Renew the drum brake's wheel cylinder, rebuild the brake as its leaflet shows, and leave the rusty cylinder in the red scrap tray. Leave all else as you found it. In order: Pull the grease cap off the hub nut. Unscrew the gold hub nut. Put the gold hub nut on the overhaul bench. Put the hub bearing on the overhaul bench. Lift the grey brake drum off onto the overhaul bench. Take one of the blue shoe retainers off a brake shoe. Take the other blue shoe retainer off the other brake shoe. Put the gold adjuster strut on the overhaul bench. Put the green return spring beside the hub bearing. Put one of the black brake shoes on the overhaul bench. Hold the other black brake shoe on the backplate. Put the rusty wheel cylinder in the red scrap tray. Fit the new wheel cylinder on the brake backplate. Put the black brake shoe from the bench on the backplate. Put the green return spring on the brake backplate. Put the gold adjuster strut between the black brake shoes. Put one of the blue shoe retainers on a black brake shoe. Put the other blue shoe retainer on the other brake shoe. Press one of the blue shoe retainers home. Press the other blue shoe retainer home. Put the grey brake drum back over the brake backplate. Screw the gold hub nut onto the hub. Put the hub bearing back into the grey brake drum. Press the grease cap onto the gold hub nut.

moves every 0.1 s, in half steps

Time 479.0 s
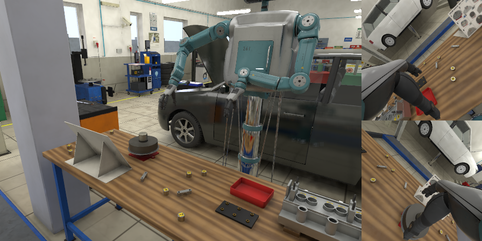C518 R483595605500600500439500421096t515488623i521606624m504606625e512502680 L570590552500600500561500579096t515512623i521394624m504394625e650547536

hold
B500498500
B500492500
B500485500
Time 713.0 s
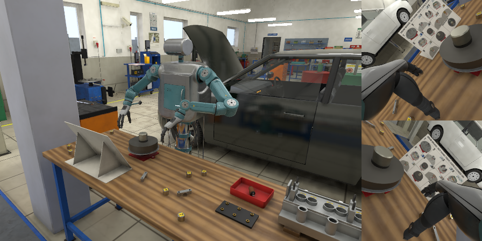C518 R400640645500600500461500408096t515488623i524606624m507606626e396599739 L485640579500600500580500560096t515512623i524396625m507394625e578593592

hold
hold
hold
hold
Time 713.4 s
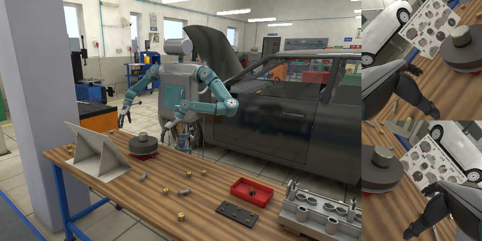C518 R400640645500600500461500408096t515488623i524606624m507606626e396599739 L485640579500600500580500560096t515512623i524396625m507394625e578593592

hold
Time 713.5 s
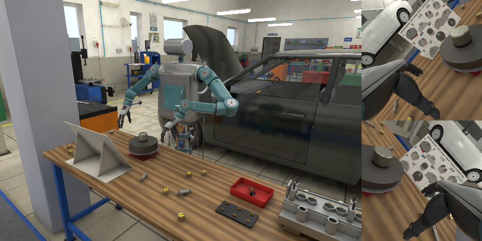C518 R400640645500600500461500408096t515488623i524606624m507606626e396599739 L485640579500600500580500560096t515512623i524396625m507394625e578593592

hold
hold
hold
hold
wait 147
done
